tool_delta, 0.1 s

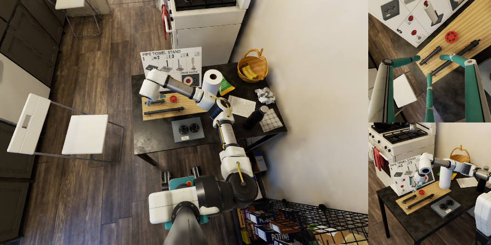R -192 888 535, -10 90 43, 44 42 -79, 62, tips 0 -36 200, 33 19 200, -33 19 200. Camera 1075, 0 93 37, 100 0 0

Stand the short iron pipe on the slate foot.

R475511566491501524484t500506500i495497500m509495500
